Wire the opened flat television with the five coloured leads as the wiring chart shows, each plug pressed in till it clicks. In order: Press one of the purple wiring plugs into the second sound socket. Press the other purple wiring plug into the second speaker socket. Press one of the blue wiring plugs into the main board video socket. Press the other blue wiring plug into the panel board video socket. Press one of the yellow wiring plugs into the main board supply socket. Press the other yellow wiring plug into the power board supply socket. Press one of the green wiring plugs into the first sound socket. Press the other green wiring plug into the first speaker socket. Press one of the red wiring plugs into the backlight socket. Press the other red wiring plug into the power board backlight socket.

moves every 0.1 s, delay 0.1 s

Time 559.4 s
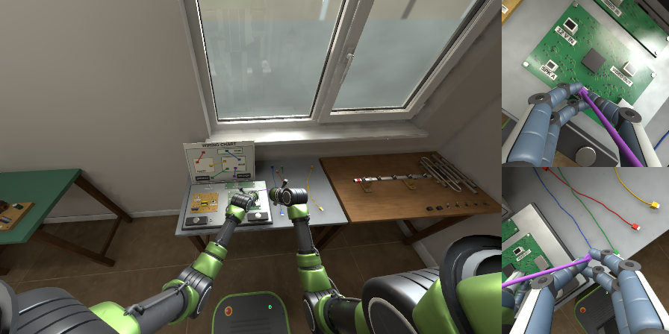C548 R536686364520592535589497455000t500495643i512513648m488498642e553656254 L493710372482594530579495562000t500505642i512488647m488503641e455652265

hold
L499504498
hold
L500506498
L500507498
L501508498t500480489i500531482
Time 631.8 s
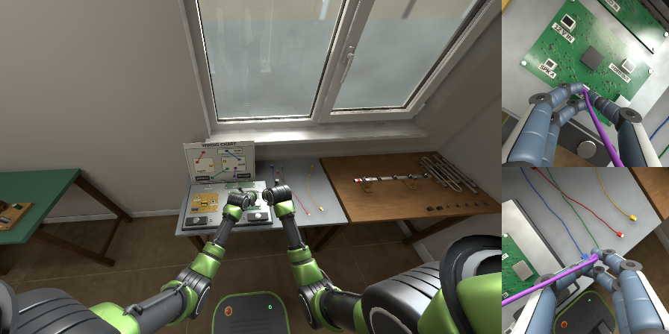C548 R536689365543585530586472456000t500503639i512517650m488498642e550656259 L493709371488595528580492560000t500507643i512489647m488503642e454652264

L500489499
L500490498
R500500499 L499492498
L500490499
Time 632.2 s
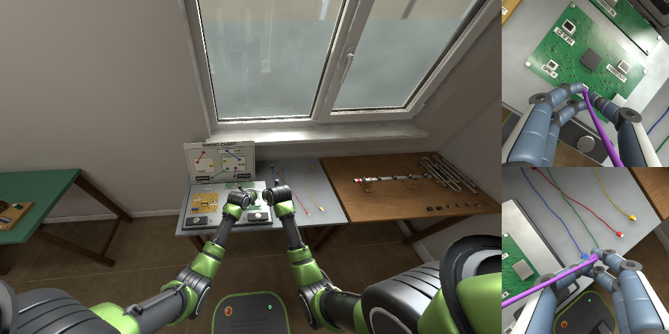C548 R536689365543585530586472456000t500503639i512517650m488498642e550656259 L493706372488595529580492560000t500507643i512489647m488503642e454652265

L500487499t500477486i500528484
R503502499498498503500 L500483499500500501500
R507504498496496507500 L501480500500502501500
R512506499495494513500 L503474501501503502500
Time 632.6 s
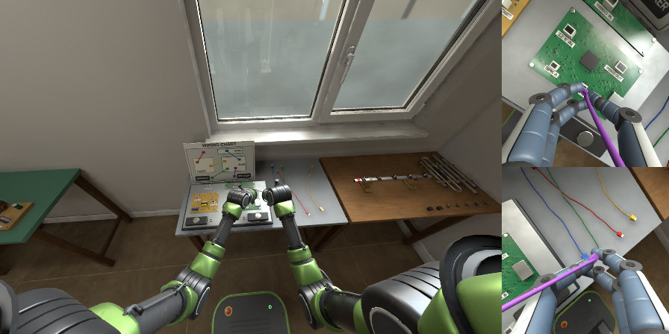C548 R536689365543585530586472457000t500503639i512517650m488498642e550656259 L493703371488595529580492560000t500507643i512489647m488503642e454652264

R515507500494492518500 L505468502502504503500
R516505501495490521500 L506463502502505504500
R516501503497488522500 L507460502502506506500
R515498506499487522500 L507459500501507508500
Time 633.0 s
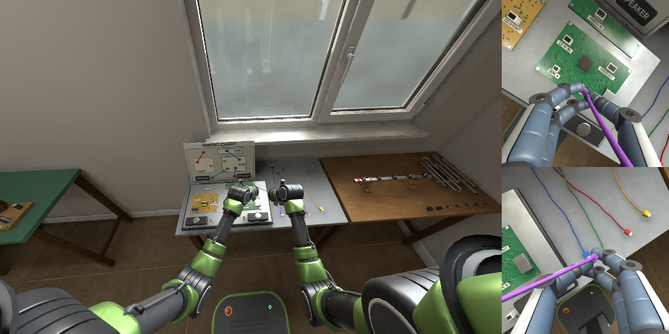C548 R540691365526593527592484465000t500503639i512517650m488498642e552656260 L495694372486594531582494557000t500507643i512489647m488503642e455652265

R514496509502487520500 L506459498499508511500
R511499513503487515500 L507459496497508515500
R507503516503489509500 L509457496496508517500
R505508517501491504500 L512453497496507518500
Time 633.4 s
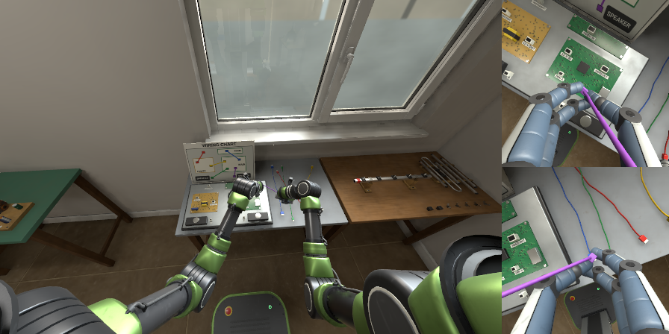C548 R543690368502595530598505479000t500502639i512516650m488497641e554655263 L497683372477592532587505549000t500507643i512489647m488503642e458650269

R503510517500493501500 L516448499498506517500
R501508517500494500500 L520446501500505515500t500477487i500529483
R500507515500495500500 L522445503502503514500t500474484i500525487
R499507513500496500500 L524445504504502511500
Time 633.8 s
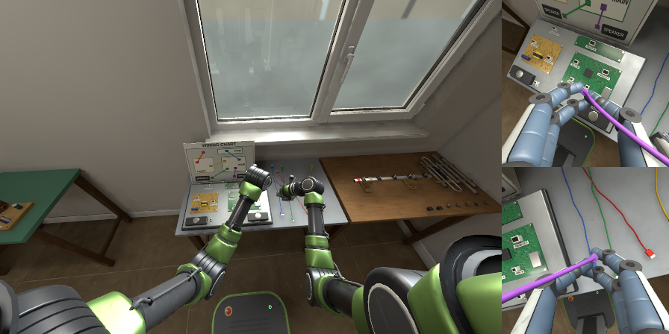C548 R544693374496595530599508488000t500502639i512516650m488498641e556654270 L502666372460586532587525542000t500507643i512489647m488503642e468644278

R498506512500496500500 L527446505505501510500
R494506511500495500500 L531449505504500509500
R491506511500494500500 L535452505504500510500
R487506511500494500500 L538458504502500511500
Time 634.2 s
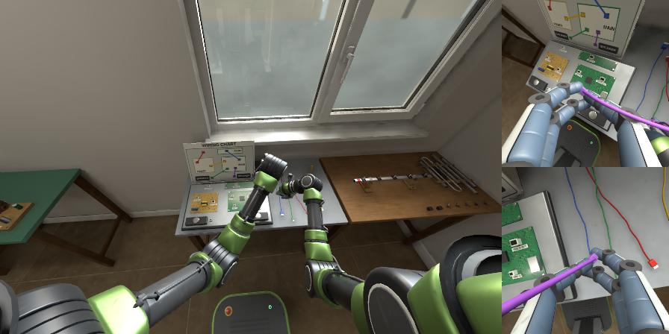C548 R544695377494595530599508492000t500502639i512516650m488497641e556653273 L509651374452580536585532542000t500506643i512488647m488503642e475639283

R485506510500494500500 L539465503501500512500
R484505508500495500500 L535473502501500511500
R486504505500495500500 L529479501501500508500
R490502502 L518487500501500505500
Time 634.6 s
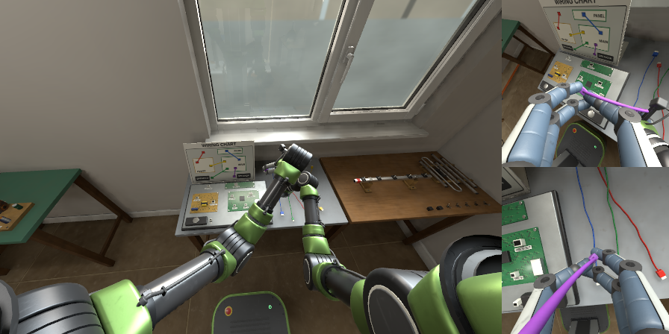C548 R539698381492595529600508499000t500502639i512516650m488497641e555651278 L522639375442572538580542543000t500506643i512488647m488503642e489628289

hold
hold
hold
hold
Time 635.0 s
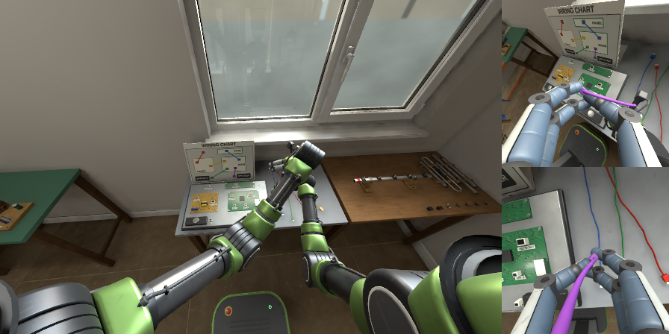C548 R537698382492595529600508501000t500502639i512516650m488497641e555651279 L525636375439570538578544544000t500506643i512488647m488503642e491626289

hold
hold
Rt500512493i500477490m500492496 L499499498
Rt500503498i500494498m500498499
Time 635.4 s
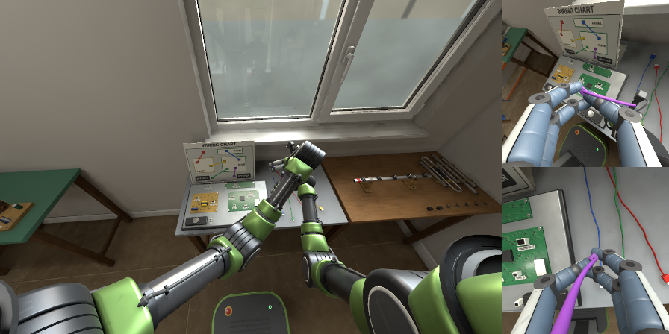C548 R537698382492595529600508501000t500502639i512516650m488498641e555651279 L525636375439570538578544543000t500506643i512488647m488503642e491626289

Rt500499500i500501500m500501500
Rt500498500i500502500m500502500
Rt500497500i500502499m500503500
Rt500494501i500503498m500507501
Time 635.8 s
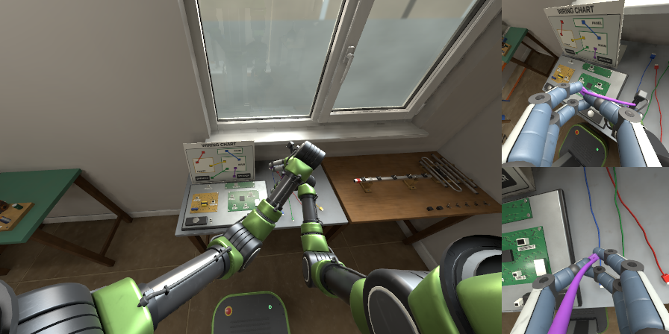C548 R537698382492595529600508501000t500500640i512520651m488499642e555651279 L525636375439570538578544543000t500506643i512488647m488503642e491626289

Rt500483504i500507496m500518503
Rt500480505i500505496m500520505
Rt500480506i500501498m500521506
Rt500489503i500498500
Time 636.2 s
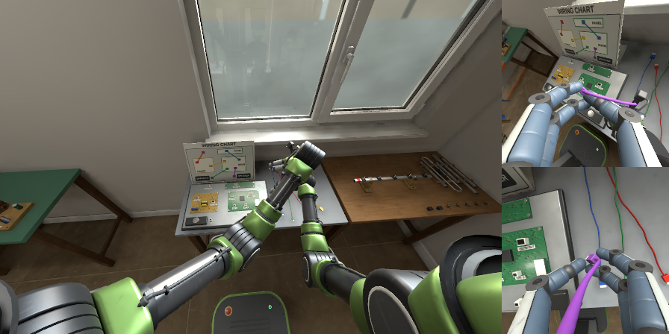C548 R537698382492595529600508501018t500484643i512525647m488515645e555651279 L525636375439570538578544543000t500506643i512488647m488503642e491626289

Ri500497500m500505501
hold
hold
hold
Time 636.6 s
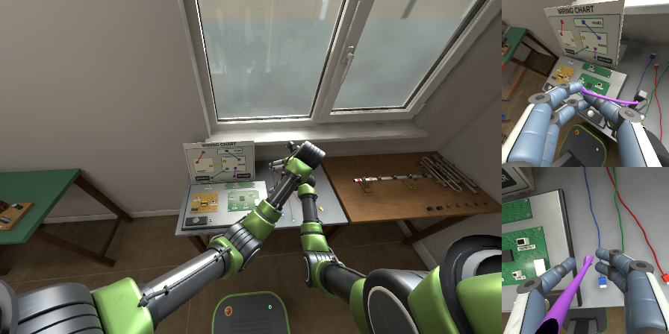C548 R537698382492595529600508501028t500477645i512523647m488522647e555651279 L525636375439570538578544543000t500506643i512488647m488503642e491626289

hold
R499503496503499502500
R498507492505497505500
R497512486509495509500
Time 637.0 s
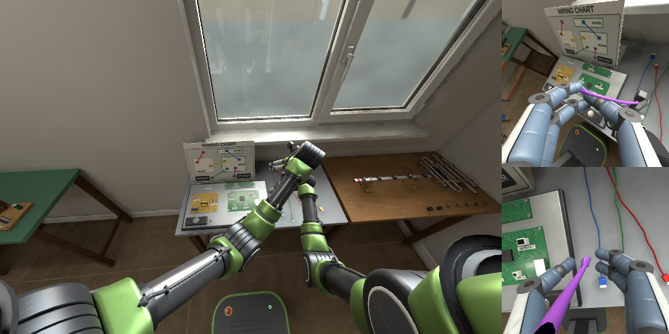C548 R537699381491595530600509502028t500477645i512523646m488522647e555651277 L525636375439570538578544543000t500506643i512488647m488503642e491626289

R496514482512495511500
R497515479515495513500
R497513478517496513500
R498510478518498513500 L499499499
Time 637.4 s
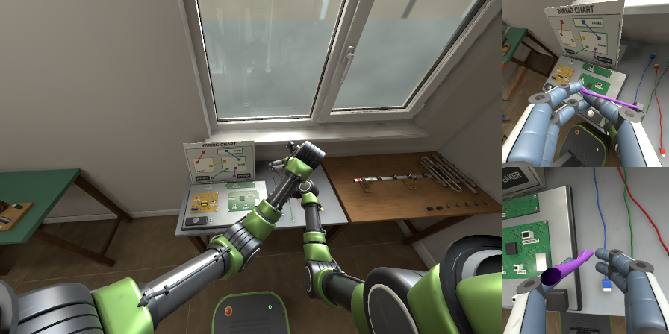C548 R536703377480590539598518508028t500477645i512523646m488522647e556653271 L525636375439570538578544543000t500506643i512488647m488503642e491626289

R499507478518500513500
R501504478518502513500
R503502478518503512500
R505499479518505510500
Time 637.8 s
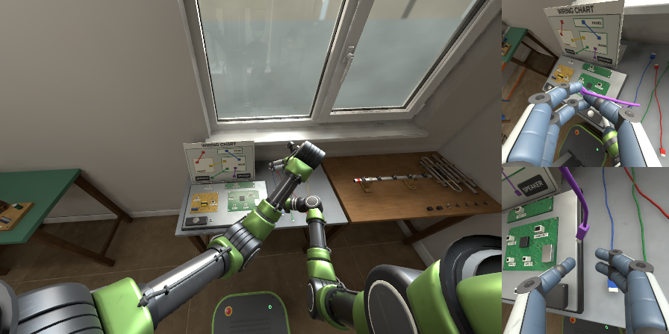C548 R536705370466575556594531514028t500477645i512523646m488522647e555656256 L525636376439570538578544543000t500506643i512488647m488503642e491626289

R506498480517506508500
R506497483514506507500
R506497487511505505500
R503497491507503503500
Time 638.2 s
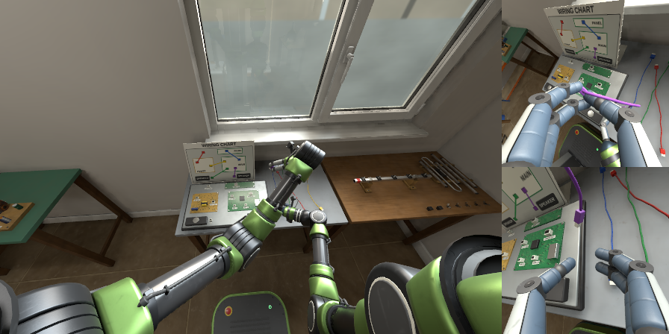C548 R537705366463563569592537515028t500477645i512523646m488522647e553656248 L525636376439570538578544543000t500506643i512488647m488503642e491626290

hold
R500499497
hold
hold
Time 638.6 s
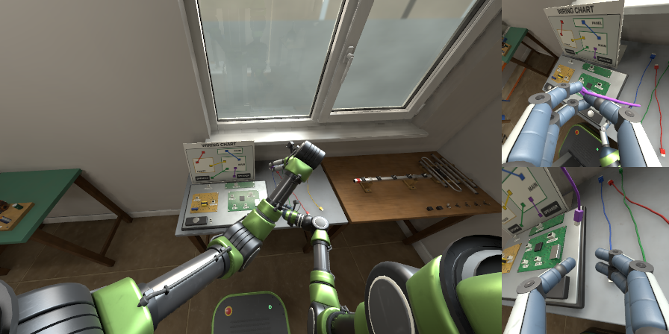C548 R538704364464557573591539515028t500477645i512523646m488522647e553656245 L525636376439570538578544543000t500506643i512488647m488503642e491626290

hold
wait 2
R498499499
hold
hold
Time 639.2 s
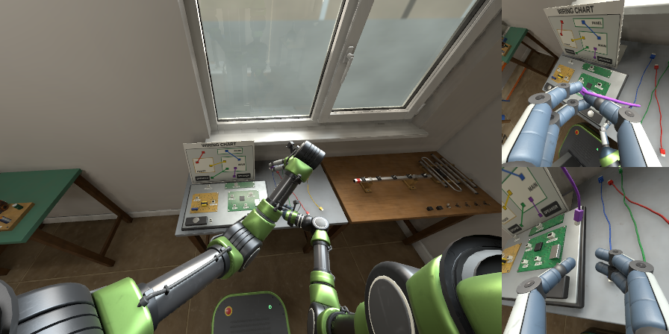C548 R538704364464557573591539515028t500477645i512523646m488522647e553656245 L525636376439570538578544543000t500506643i512488647m488503642e491626290

hold
hold
R498499499500501503500 L499499500500503500500
R496499498499501507500 L499499501500505500500
R494499497499501512500 L499499502500507500500
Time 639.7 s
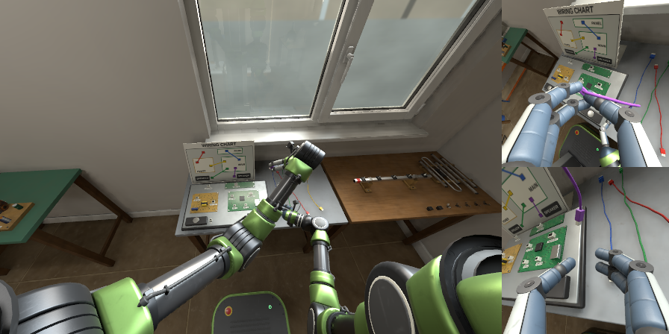C548 R538704364463557573591540515028t500477645i512523646m488522647e552656245 L525636376440570539579544542000t500506643i512488647m488503642e491626290

R492498496498501515500 L498499502500509500500
R492497496498502517500 L498499503500511500500
R493496495498502518500 L498499504500513500500
R494495495498502518500 L498499505500515500500
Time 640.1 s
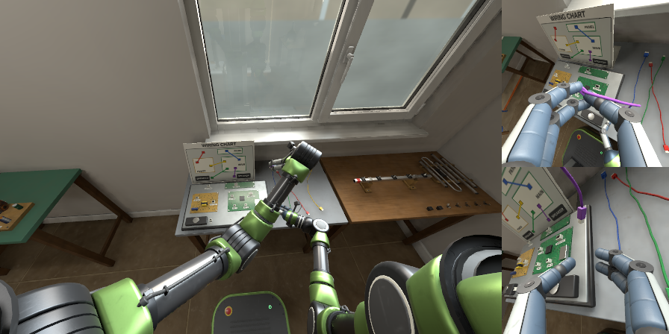C548 R536704363456552573583554512028t500477645i512523646m488522647e553656245 L525636377444570544583545534000t500506643i512488647m488503642e490627289

R495494496499502519500 L499499505500516500500
R497494497499503519500 L499499505500516500500
R499493497499504519500 L499499505500516500500
R500493497499504518500 L498499506500516499500
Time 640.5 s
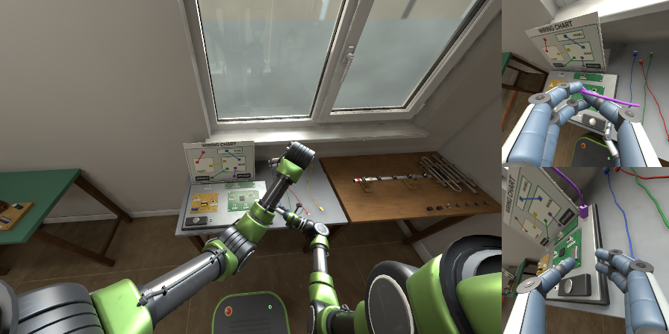C548 R534702362448544573571570509028t500477645i512523646m488522647e553656246 L525636379452570553587545520000t500506643i512488647m488503642e487630288

R502493497499504518500 L498499506500516499500
R503493498499504517500 L498499506500517499500
R504493498499504516500 L498499505501517500500
R503494498500503514500 L498499506501517500500
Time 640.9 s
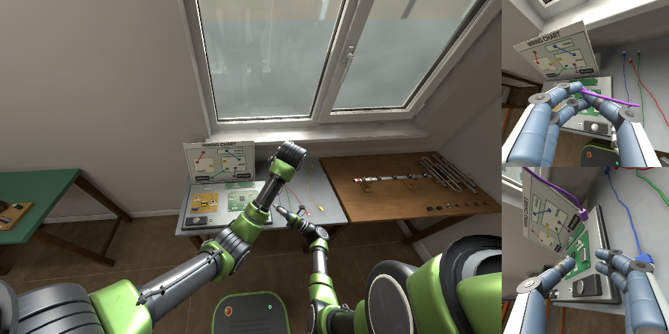C548 R535700361444534575557582505028t500477645i512523646m488522647e553656246 L526636382462570561590544504000t500506643i512488647m488503642e484632288

R503495498500503511500 L498499505500516500500
R502496499 L498499506500516500500
L498499505500515500500
L498499505500514500500
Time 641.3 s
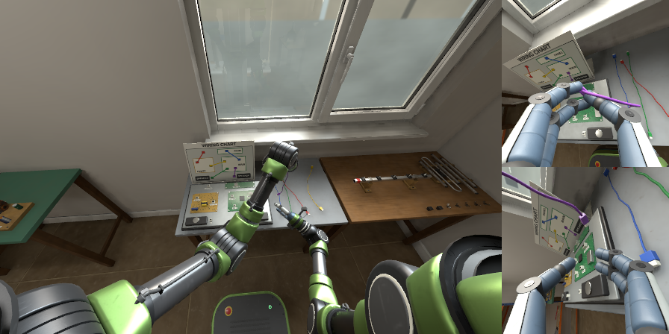C548 R536698361442528577547588503028t500477645i512523646m488522647e553656247 L525636384475570567589545487000t500506643i512488647m488503642e480633289

L499499504500512500500
L498499503500509500500
L499499501500507500500
L499499500
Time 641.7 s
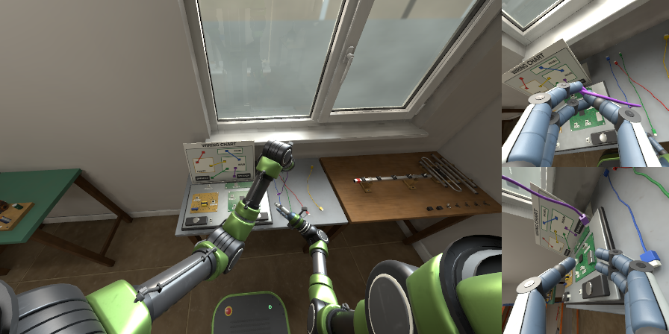C548 R536698361442528577547588503028t500477645i512523646m488522647e553656247 L526636385482570569586545477000t500506643i512488647m488503642e478634290

hold
hold
hold
R500497504497498499500
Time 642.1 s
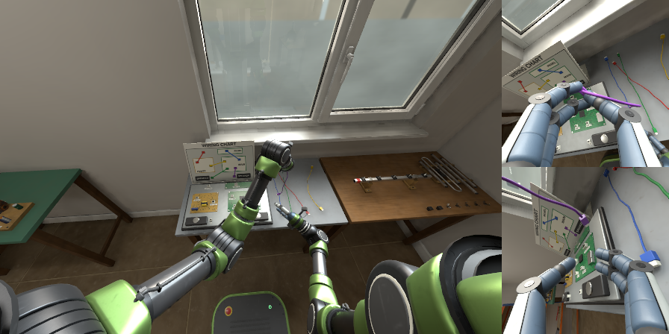C548 R536698361442528577547588503028t500477645i512523646m488522647e553656247 L526636386484570570586545475000t500506643i512488647m488503642e478634290

R501494509493496498500
R502492516489493497500
R503491520485491495500
R505491524482490493500
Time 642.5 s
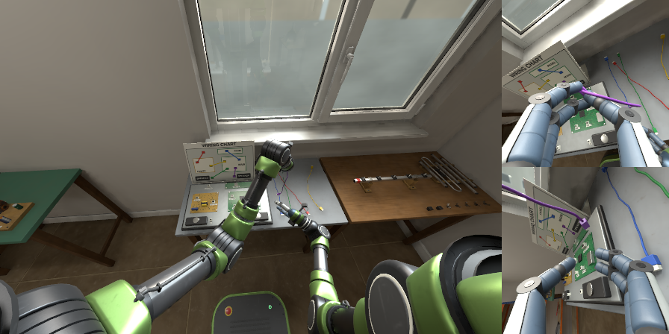C548 R537697364439534572548587499028t500477645i512523646m488522647e554656249 L526636386484570570586545475000t500506643i512488647m488503642e478634290

R508490528481490492500
R509491529480490491500
R508493529481490490500
R504496524484490491500
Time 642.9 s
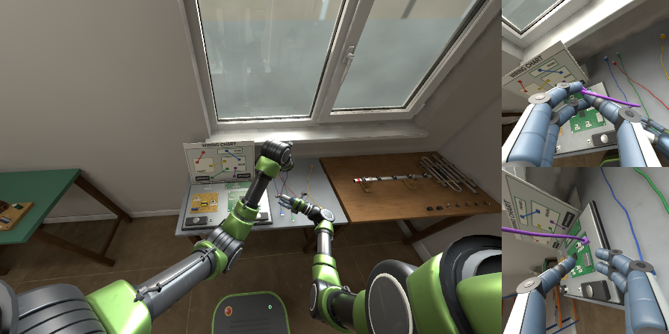C548 R539695372436552556556582488028t500477645i512523646m488522647e557656259 L526636386484570570586545475000t500506643i512488647m488503642e478634290

R500500517487490493500
R497501511490491495500
R496501507493493496500
hold
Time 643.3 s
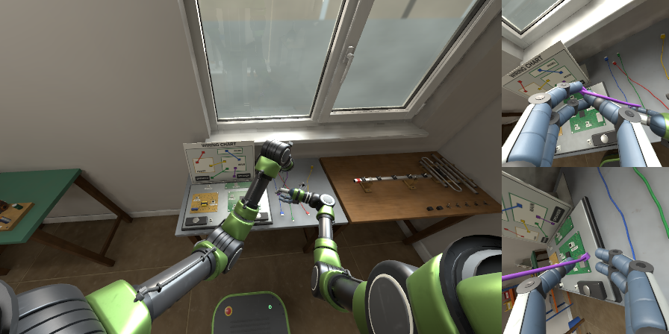C548 R539695378435565540564575483028t500477645i512523646m488522647e561653272 L526636385484570570586545475000t500506643i512488647m488503642e478634289

R498500501498498498500
R499500499499499499500
hold
R499499499
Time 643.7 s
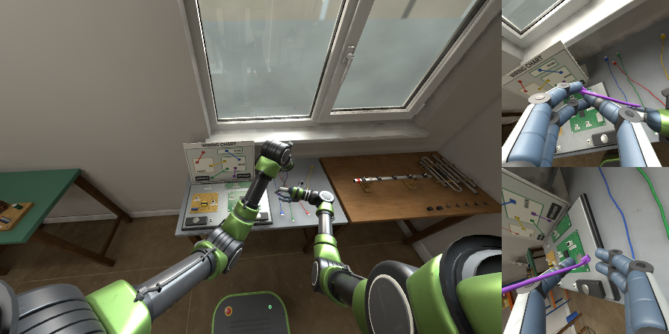C548 R539696378435567537566574483028t500477645i512523646m488522647e561652274 L526636385484570570586545475000t500506643i512488647m488503642e478634289

hold
Rt500503500i500496500m500496500
R499498498501499500500t500504500i500495500m500495500
R500498497502498500500t500504500
Rt500503499i500498499m500497499
Rt500510497i500493498m500492498
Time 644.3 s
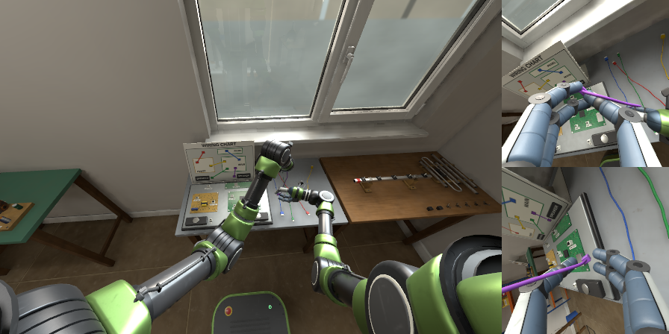C548 R539695378435566537566574484020t500480645i512518646m488518647e562652274 L526636385484570570586545475000t500506643i512488647m488503642e478634289

R500499498501499500500t500502500i500498500m500498500
Rt500505499i500495499m500495499
Rt500496502i500502501m500504501
R499499499
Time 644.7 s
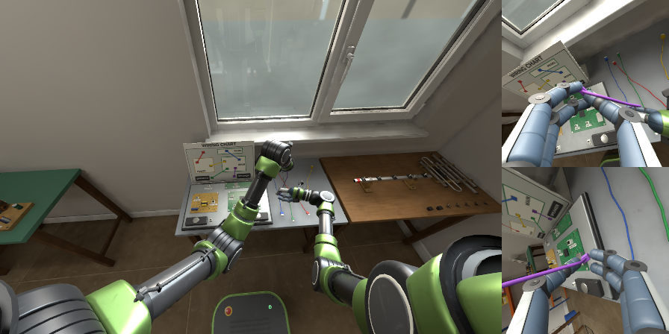C548 R539695378434566537566574486010t500486644i512514645m488513646e562652274 L526636385484570570586545475000t500506643i512488647m488503642e478634289

Rt500501501i500498501m500498501
hold
Rt500504500i500496500m500495500
Rt500504500i500495500m500495500
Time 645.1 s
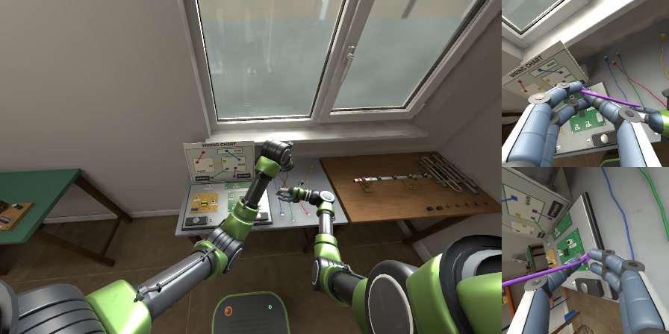C548 R539695378434566537566574486009t500486645i512513646m488512647e562652274 L526636385484570570586545475000t500506643i512488647m488503642e478634289

Rt500504500m500495500
Rt500499500i500500501m500495500
Rt500501500i500499500m500497500
Rt500512495i500489496m500492496
